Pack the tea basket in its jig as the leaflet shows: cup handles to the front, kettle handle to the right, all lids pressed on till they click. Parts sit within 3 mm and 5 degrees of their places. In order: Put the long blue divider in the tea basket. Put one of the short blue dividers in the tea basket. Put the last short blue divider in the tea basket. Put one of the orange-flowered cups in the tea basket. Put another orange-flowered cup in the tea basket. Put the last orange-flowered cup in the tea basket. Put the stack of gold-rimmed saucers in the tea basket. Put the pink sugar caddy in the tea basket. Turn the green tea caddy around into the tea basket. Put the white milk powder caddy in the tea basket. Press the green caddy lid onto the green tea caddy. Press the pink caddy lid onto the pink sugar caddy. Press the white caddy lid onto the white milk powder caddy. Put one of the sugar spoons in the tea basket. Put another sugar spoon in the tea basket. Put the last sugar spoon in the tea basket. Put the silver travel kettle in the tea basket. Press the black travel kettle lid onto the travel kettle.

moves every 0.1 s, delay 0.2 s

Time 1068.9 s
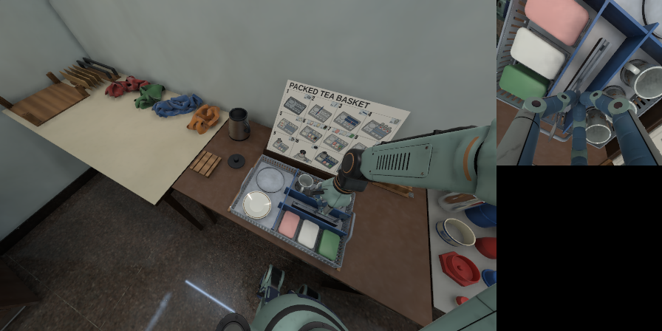C558 R567646298498600496542505591009t500485647i510506646m490505645e558514248 E528558

Rm497502501
Rt500501500
hold
hold
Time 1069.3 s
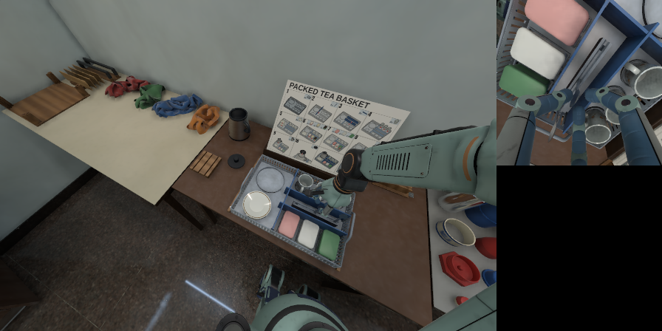C558 R567646298498600496542505591020t500482647i516509647m485509647e558514248 E528558

hold
R500489500
R500477500
R504464501
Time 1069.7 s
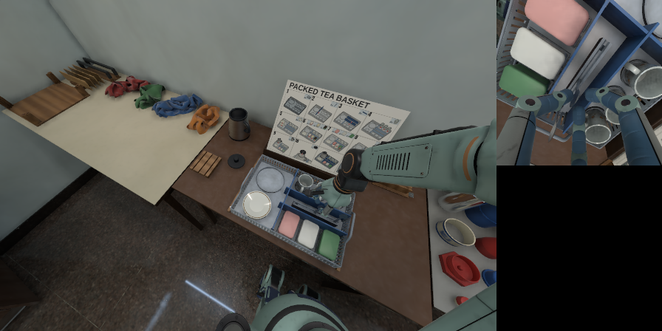C558 R567644298498600496542505591020t500482646i516509647m485509647e558514247 E528558

R510457504
R523461510
R536471517
R545482521500500499500
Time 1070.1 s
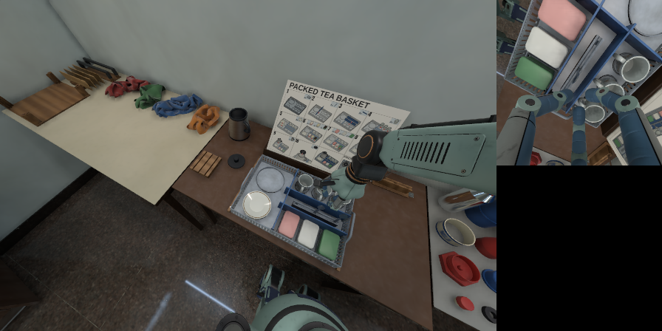C558 R573627301498600497542504591020t500482646i516509647m485509647e557510238 E528558

R549490522
R549495522500501499500
R550498522
R549500522501501499500
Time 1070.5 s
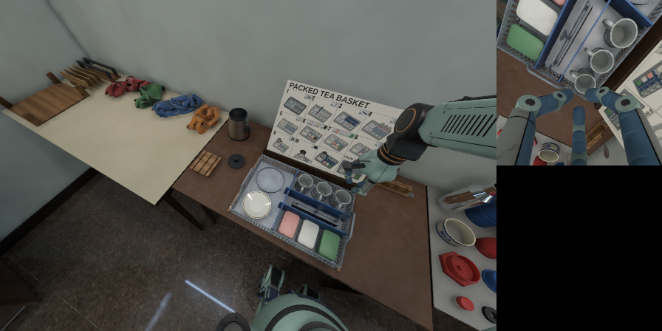C558 R593622310498600497542504591020t500482646i516509647m485509647e563513244 E528558

R549501523
R549501522501500498500
R549501522501501498500
R549501523
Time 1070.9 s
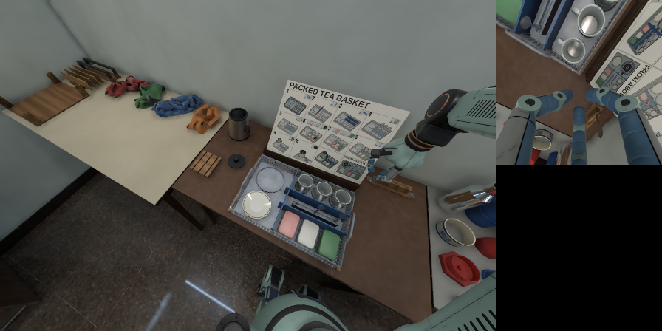C558 R615622319499600497543503590020t500482646i516509647m485509647e573522254 E528558

R549503523
R548507522501500498500
R549510522
R544517520501501499500
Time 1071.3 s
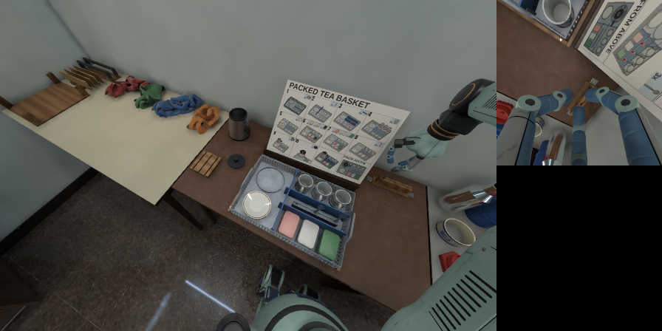C558 R636623329500600498544502590020t500482646i516509647m485509647e586535264 E528558

R537523517501501499500
R523523511
R510519505
R502511502501500499500
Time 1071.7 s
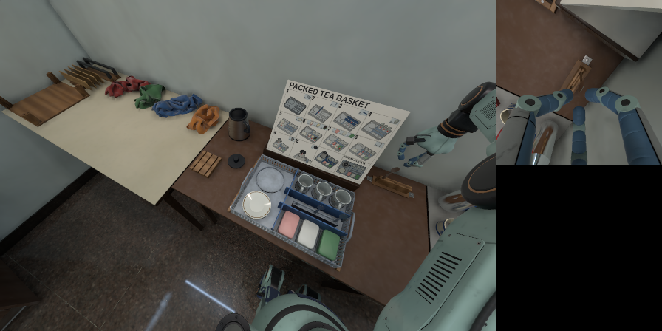C558 R652631335500600498544502590020t500482646i516509647m485509647e596553271 E528558

R500504500
hold
R500500500
R500501501
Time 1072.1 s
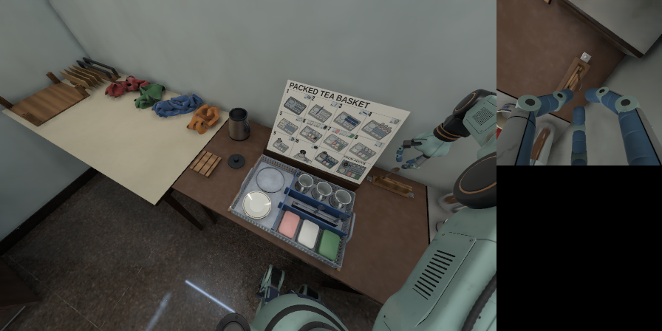C558 R653634336501600499544501590020t500482646i516509647m485509647e597554272 E528558

R500507501500501500500
R500514500499502501500
R500519500
R501521501499500500500
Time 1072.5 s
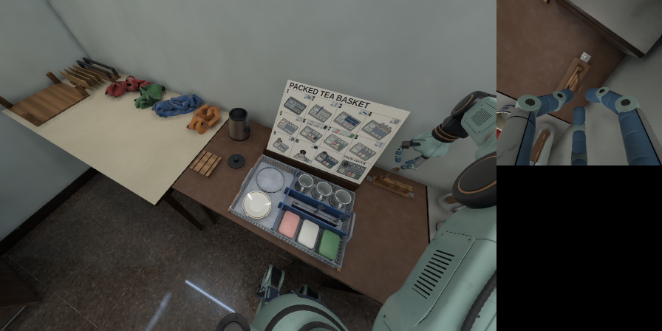C558 R653637336500600498546501589020t500482646i516509647m485509647e597556273 E528558

R500518500
R500514500
R500507500
R500502500
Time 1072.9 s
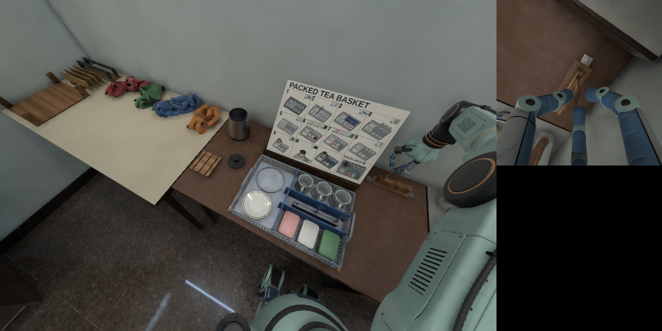C558 R653645336500600497546502589020t500482646i516509647m485509647e598559274 E528558

hold
hold
Rt500505500i495497500m505498500
hold
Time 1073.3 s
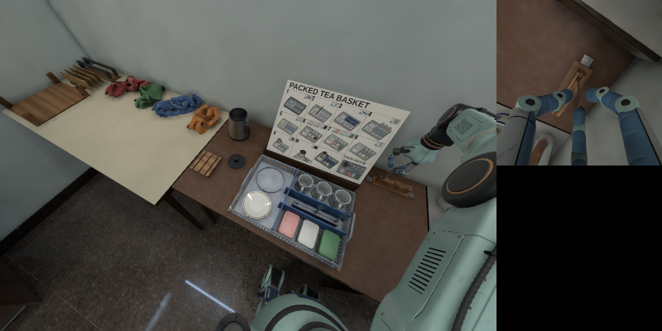C558 R653645336500600497546502589020t500482646i516509647m485509647e598559274 E528558

Rt500505500i495497500m505497500
Rt500505500i494497499m505497499
Rt500505500i494497500m505497500
Rt500505500i495497500m504497500
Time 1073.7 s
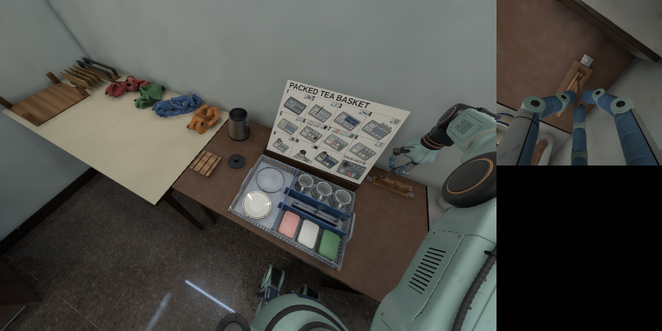C558 R653645336500600497546502589008t500488647i510506647m490506647e598559274 E528558

Rt500503499i496497498m504498498
Rt500509494i488493491m511493491
Rt500515490i481489485m518489486
Rt500517489i481488484m518488486
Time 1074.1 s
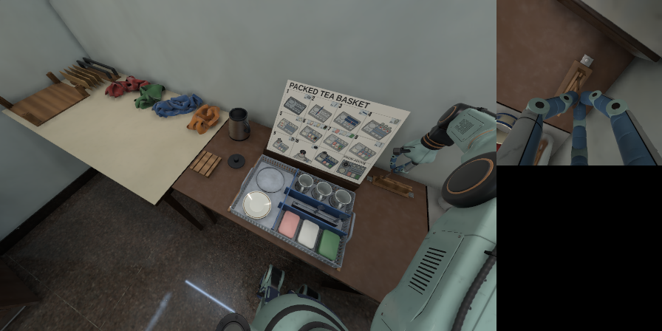C558 R653645336500600498546502589002t500490647i507505647m493505646e598559274 E528558

R500495500t500517490i482488486m516489488
R500485500t500514492i485489489m513490491
R499472499t500511494i488491492m510492494
R499461499
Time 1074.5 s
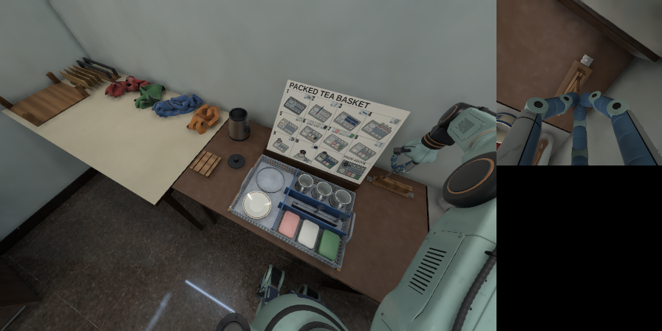C558 R653642336500600498546502589000t500491646i506504646m495504645e598558274 E528558

R490458495t500512494
R476464489m509491493
R464474483t500513493i487490490m510490492
R457485480
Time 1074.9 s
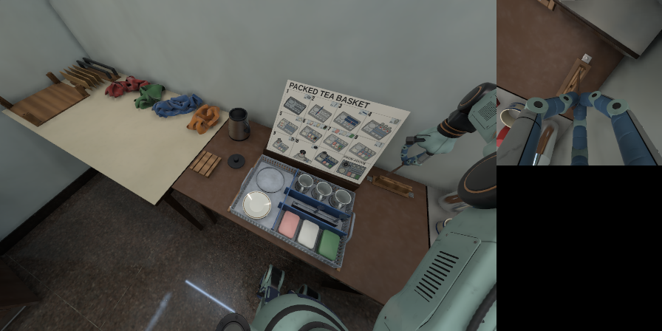C558 R648626334500600498546502589000t500490646i506504646m495504645e593546269 E528558

R454492479t500515492i485489489m512490491
R453497478500500501500t500517490i483488487m514489489
R453499479i482487486m515488488
R453500479
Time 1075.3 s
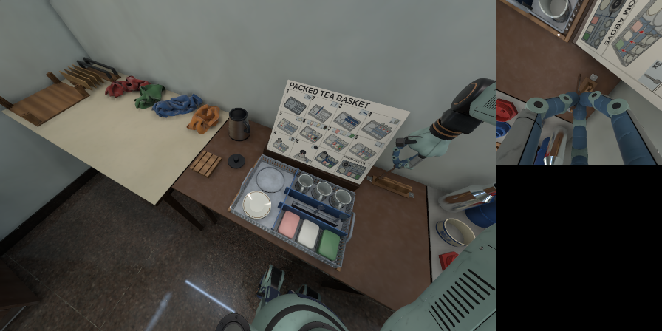C558 R628622325501600498546501589000t500490646i506504646m495504645e580528260 E528558

R452500480t500517490i483487486m514488489
R452500481500500501500
R451499483
R450499484
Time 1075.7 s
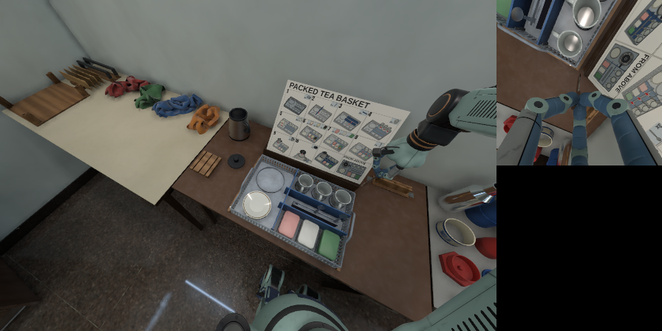C558 R607622316500600499546501589000t500490646i506504646m495504645e569518250 E528558

R450500486500500500500
R450500488
R450500490500500501500
R450500492i484486486m513487489
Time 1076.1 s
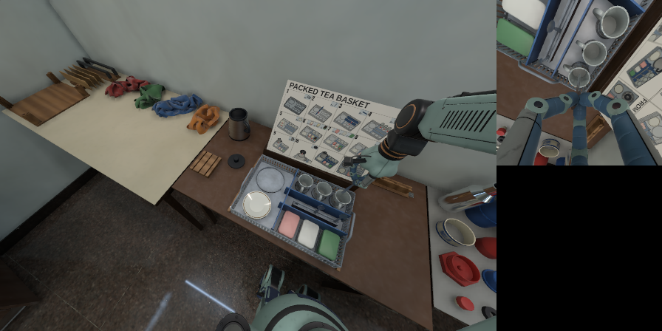C558 R585622310501600499546500589000t500490646i506504646m495504645e560512242 E528558

R449502495
R449506496501500501500
R454513496
R460522497
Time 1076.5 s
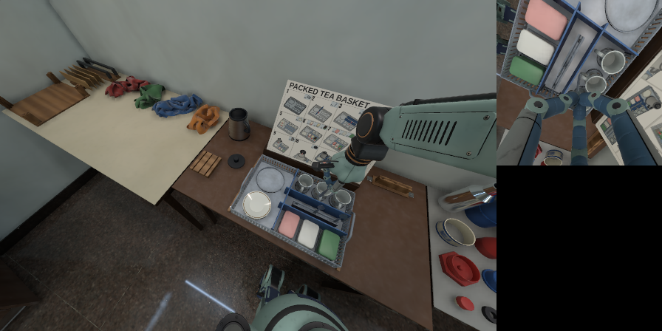C558 R563623307501600500546500589000t500490646i506503645m495504645e554509237 E528558

R473526499
R487523500
R496515500
R500507500t500518489i484486487m512487490
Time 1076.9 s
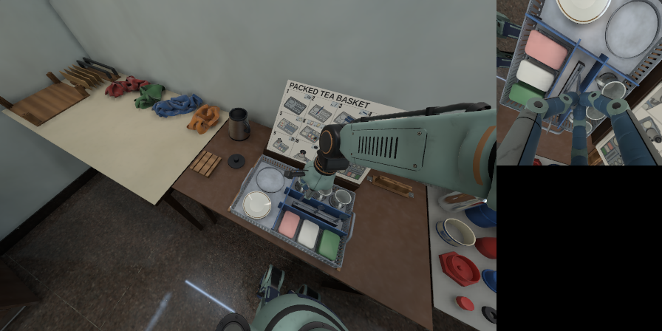C558 R550633306501600500546500589000t500490646i506503645m495504645e552511242 E528558

hold
R500500500
hold
R500500501499498500500
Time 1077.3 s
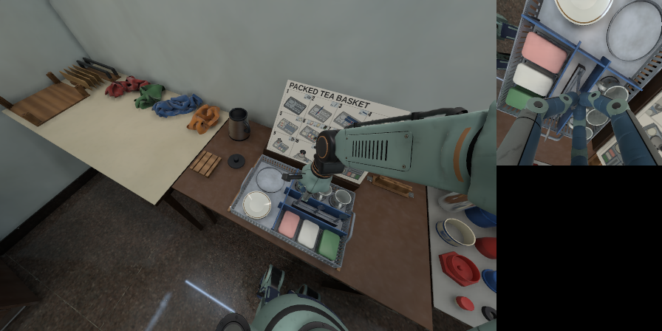C558 R550634306500600500546500589000t500490646i506503645m495503645e552511243 E528558

R500501504497496500500
R500502504496496500500
R500503503
R500504501i485485488m511487491
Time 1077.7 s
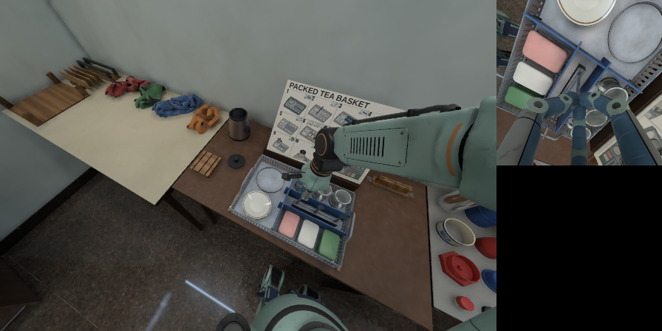C558 R550635307500600496542503591000t500490646i506503645m495503645e552513246 E528558

R500505500
R501506499
R501506500
R500505500t500514492i492489493m504491496
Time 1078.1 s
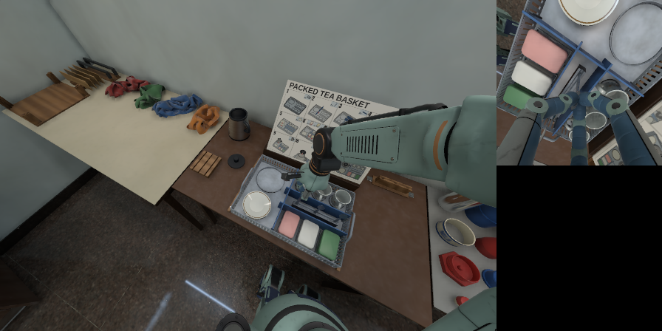C558 R550637307500600496541504591000t500490646i506503646m494503645e552513248 E528558

R500505500
R500506500
R500506500t500517490
R500506500
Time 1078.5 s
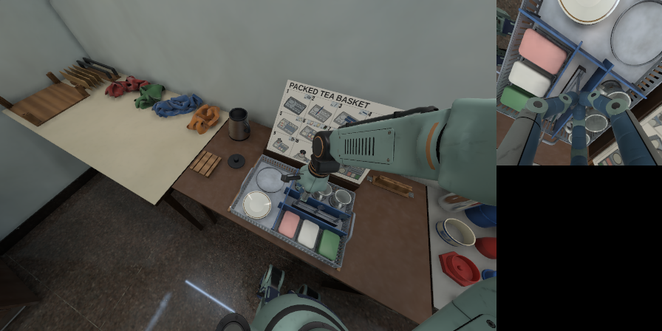C558 R550639307500600496541504591000t500489646i506503646m494503645e552514249 E528558

R500505500
R500505500
R500506500t500516491m504491496
R500506500
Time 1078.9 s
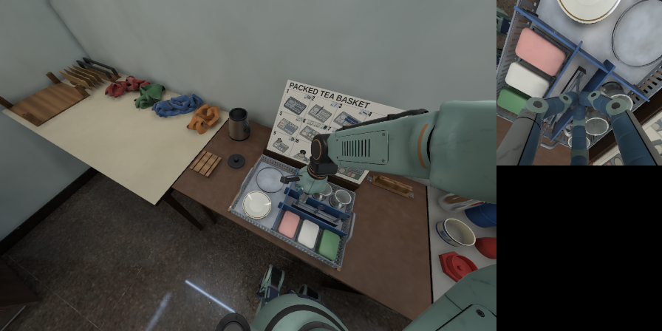C558 R550642307500600496541504591000t500490646i506503646m494503645e552515251 E528558

R500506500
R500506500
R500505500
R499505500
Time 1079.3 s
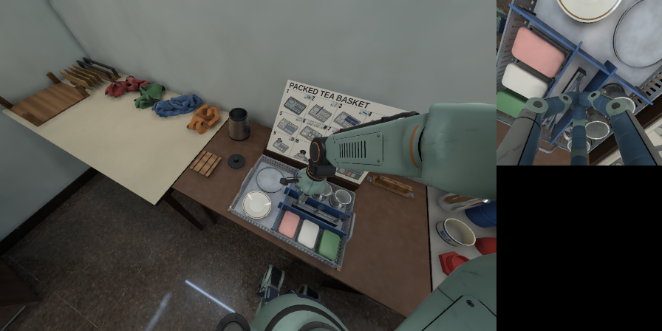C558 R550645307500600496541504591000t500490646i506503646m494503645e552516253 E528558

R499505500
R500503500
R500500500t500517490i490487491m506490494
Rt500518489i489487490m507489493
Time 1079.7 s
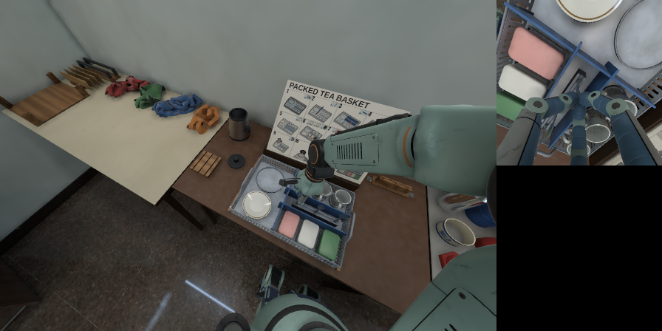C558 R550646307500600496541504591000t500490646i506503646m494503645e552517254 E528558

hold
Rm507489494
hold
hold
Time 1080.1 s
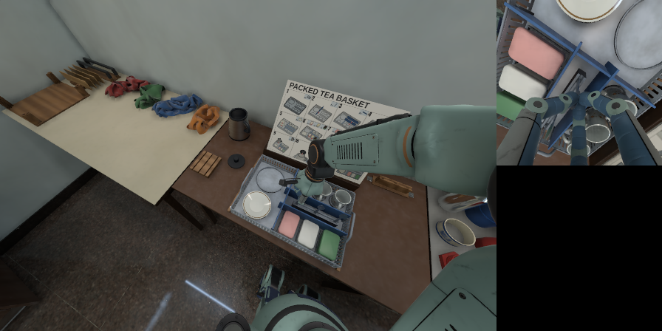C558 R550646307500600496542504591000t500490646i506503646m494503645e552517254 E528558

Rt500514492i490491493m506493496
Rt500506497i497496497m502497498
Rt500499500i501500500m499500500
Rt500497500i503501500m497501500
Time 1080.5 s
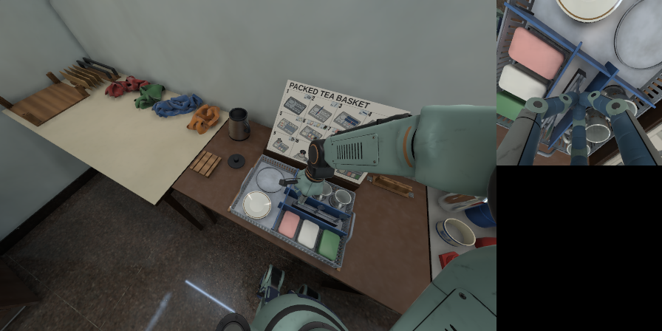C558 R550646307500600496542504591001t500489646i507503646m494504645e552517254 E528558

Rt500495500i504502500m495502500
Rt500493500i508505500m492504501
Rm493504501
Rt500498500
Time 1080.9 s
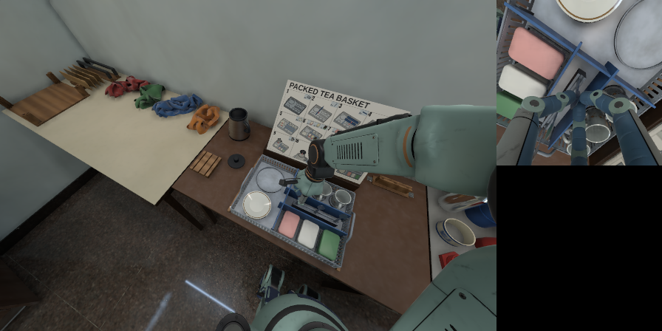C558 R550646307500600496542504591011t500484647i511506646m490506645e552517254 E528558

hold
hold
hold
R500499500
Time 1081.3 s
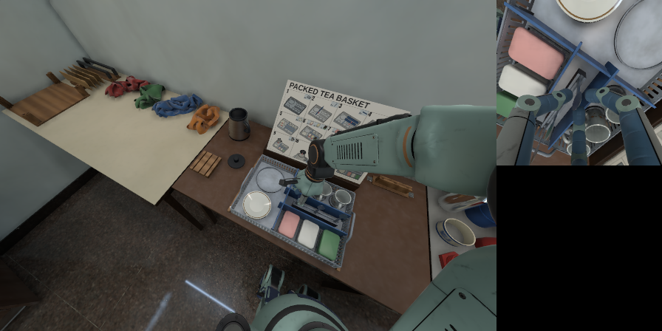C558 R550646307500600496542504591020t500482647i516509646m485508646e552517254 E528558

hold
hold
hold
R500490500t500489500i509506500m490506500
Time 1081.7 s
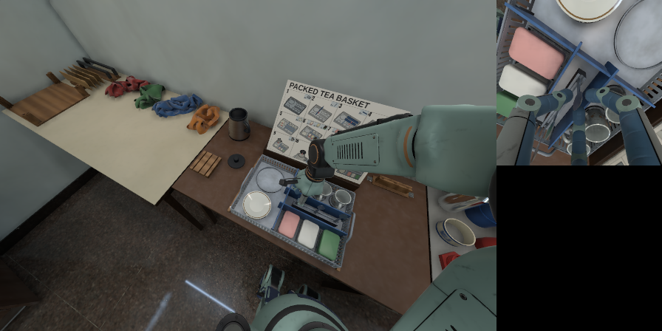C558 R550646307500600496541504591020t500482647i516509646m485509646e552517254 E528558

R501477500t500477500i520512500m480512500
R501464503500502500500t500468500i529517500m471517500
R502458510500506500500t500465500i532518500m468519500
R504465527501515500500i523513500
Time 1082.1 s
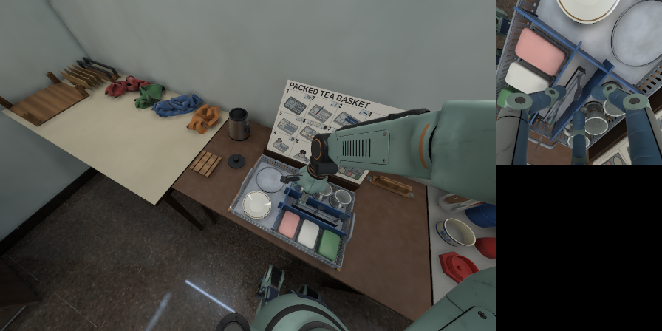C558 R550637308500600496543503590060t500460647i532519647m468518647e552513248 E528558

R506479542502523499500
R507492549502527499500
R507502546502526500500m498501500
R505508533502519500500
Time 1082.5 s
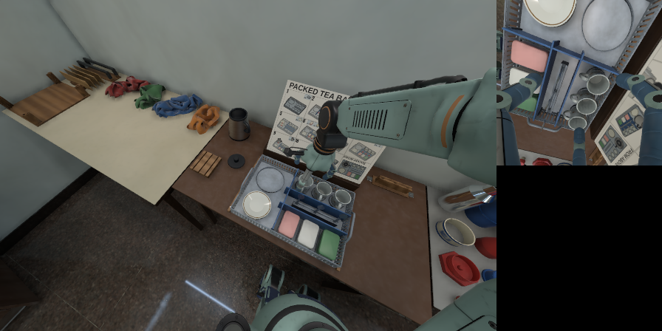C558 R553626324500600498568501574110t500437647i555531647m446532647e552516252 E528558

R503511520501511500500
R501507509501505500500
hold
R500500500
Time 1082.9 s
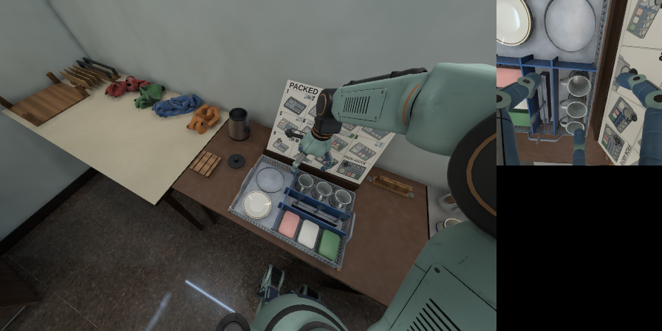C558 R554629334500600499581501558111t500437647i555532647m445532647e553521260 E528558

hold
hold
B500502500
B500505500
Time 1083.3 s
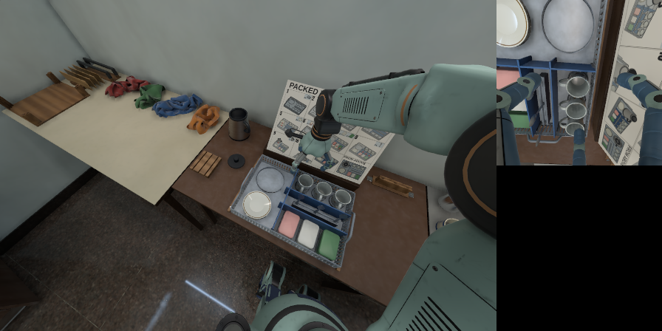C558 R554629334500600500581500559111t500436647i555532647m445532647e553521260 E528558

B500509500
B500513500
B500517500
B500521500
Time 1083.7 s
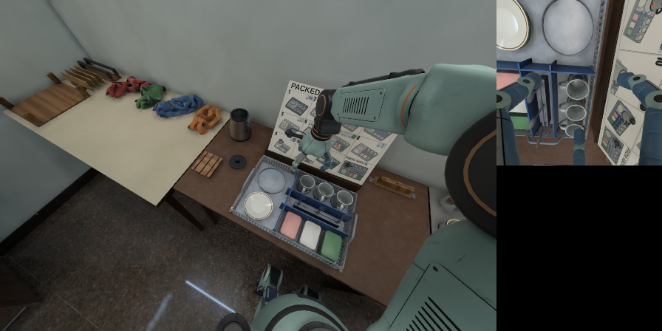C558 R554629334500600500581500559111t500436647i555532647m445532647e552521260 E528558

B500524500
B500526501
B501529501
B501532500
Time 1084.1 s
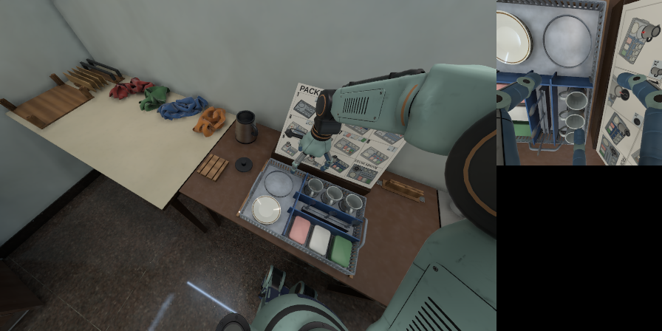C558 R554629334500600500581500559111t500436647i555532647m445532647e553521260 E528558

B500534500
B500535500
B500536500
B500538500
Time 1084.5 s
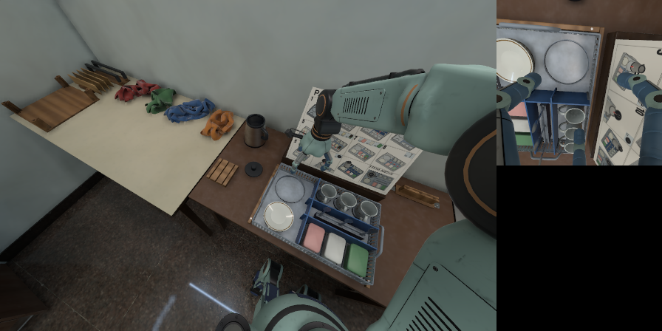C558 R555629334500600500581500559111t500436647i555532647m445532647e553521260 E528558

B500538501
B500538501
B501538500
B501538500
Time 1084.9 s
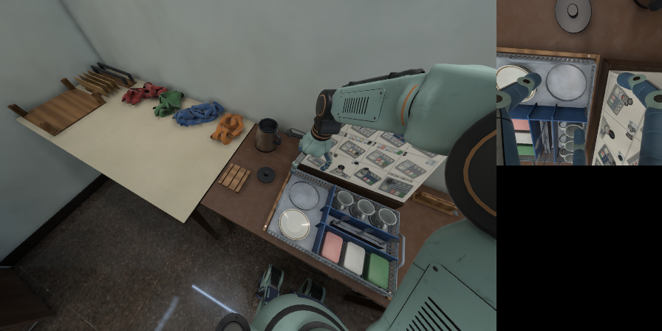C558 R555629334500600500581500559111t500436647i555532647m445532647e553521260 E528558

B500537500
B500536501
B500533501
B500531500
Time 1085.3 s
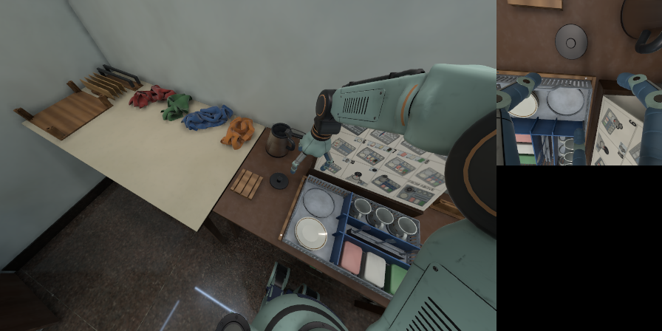C558 R555629334500600500581500559111t500436647i555532647m445532647e553521260 E528558

R501500500 B500528500
B500526500
B500524500
B500520500
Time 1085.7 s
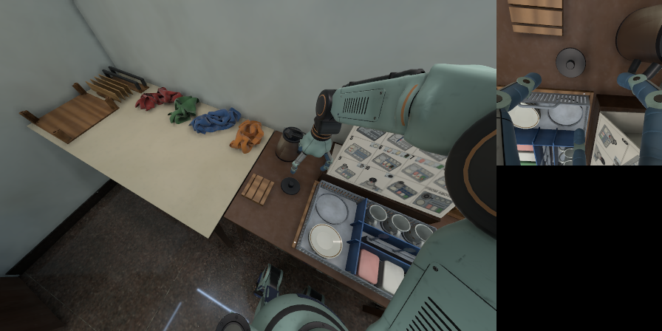C558 R555629334500600500581500559111t500436647i555532647m445532647e553521260 E528558

B501517500
B501513500
B500509500
B500505500
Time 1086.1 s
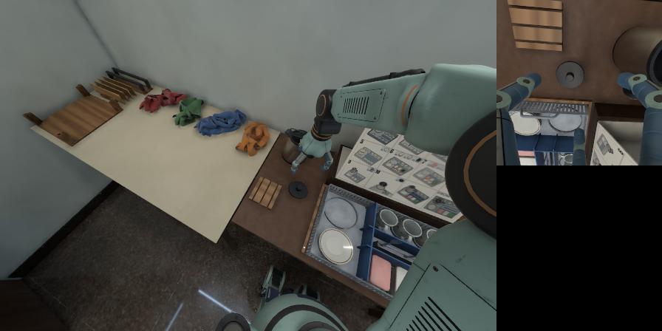C558 R555629334500600500581500559111t500436647i555532647m445532647e553521260 E528558

hold
hold
hold
E488500
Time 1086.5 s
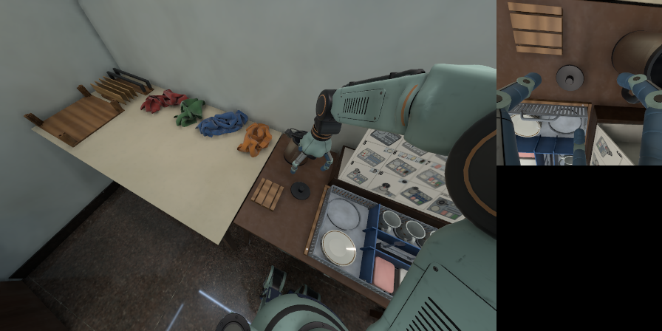C558 R555629334500600500581500559111t500436647i555532647m445532647e553521260 E528558

E461500
E427500
E400500
E387500
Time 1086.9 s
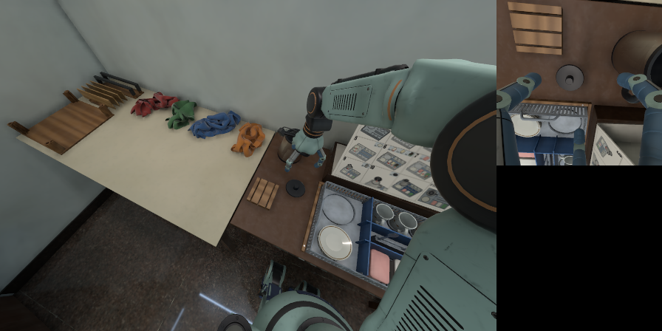C558 R540629340500600500572500569111t500436647i555532647m445532647e549521267 E521558

E394500
E420500
hold
hold
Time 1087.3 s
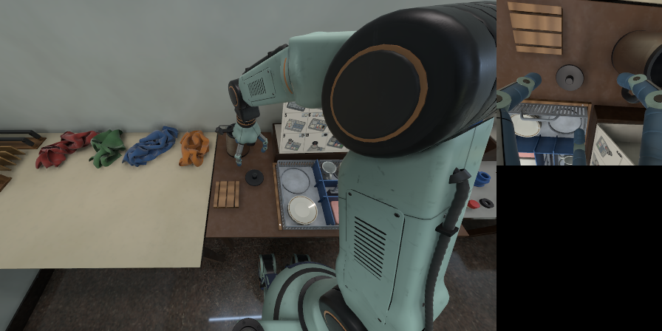C558 R489629347500600500535500594111t500436647i555532647m445532647e528521285 E495558

hold
hold
hold
hold
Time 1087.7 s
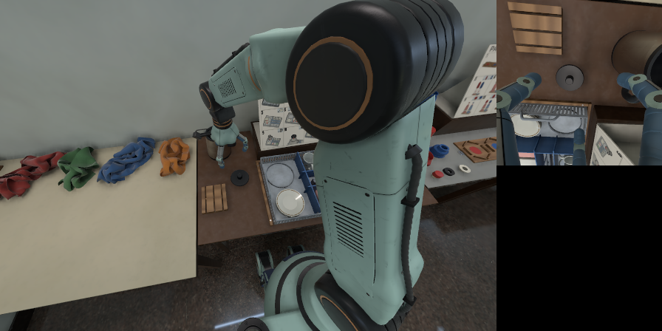C558 R481629346500600500529500596111t500436647i555532647m445532647e525521287 E491558

hold
R496500509
R491500519
R485501530
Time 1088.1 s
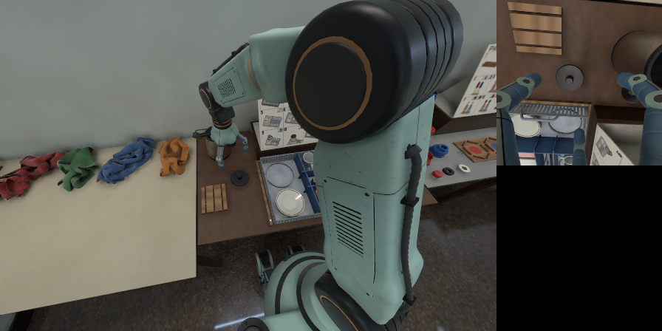C558 R480629348500600500529500596111t500436647i555532647m445532647e524522288 E491558

R480500538
R478500543
R478500545
R479501543
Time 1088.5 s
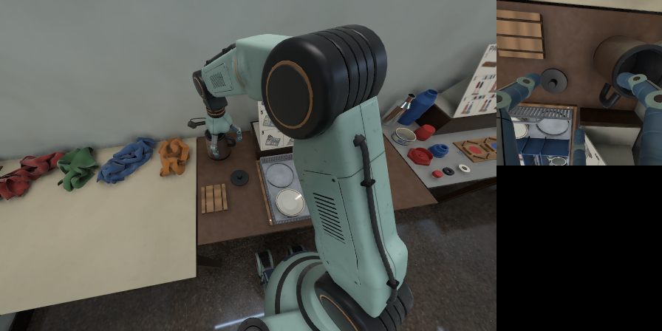C558 R473629364500600499529501596111t500436647i555532647m445532647e517532298 E491558

R480501539
R485500530
R490500520
R495500509
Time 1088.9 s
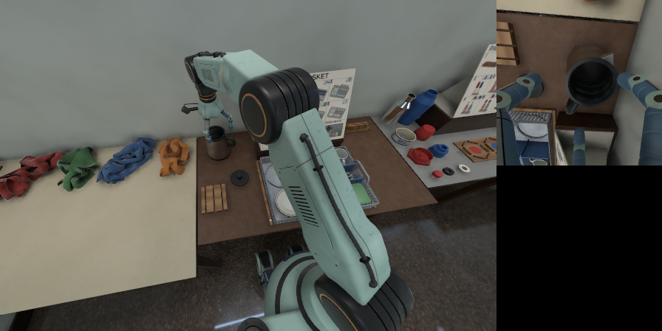C558 R465629380500600499529501596111t500436647i555532647m445532647e510549309 E491558

R499500503501501500500
hold
hold
R499507499
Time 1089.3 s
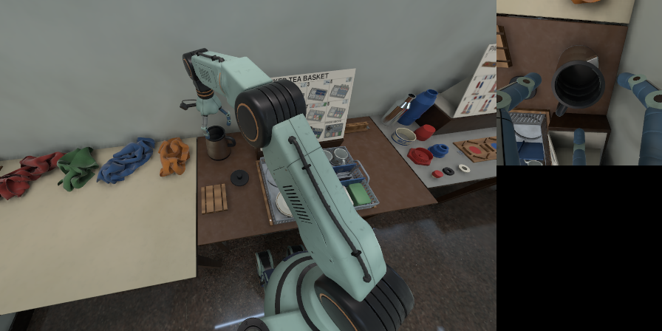C558 R464629383500600500529500596111t500436647i555532647m445532647e509552310 E491558

R499514499500501500500
R499519499
R499521499
R500519500
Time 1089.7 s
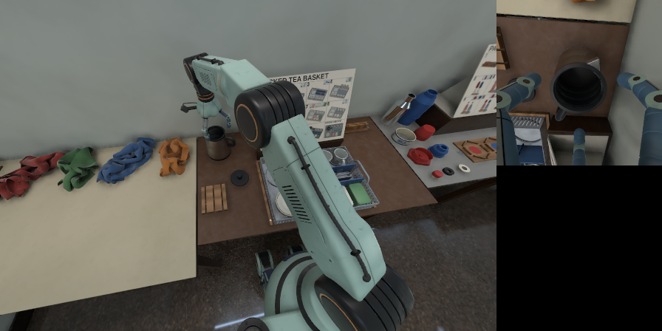C558 R463635382500600500530500595111t500436647i555532647m445532647e508553311 E491558

R500513500
R500507500
hold
hold
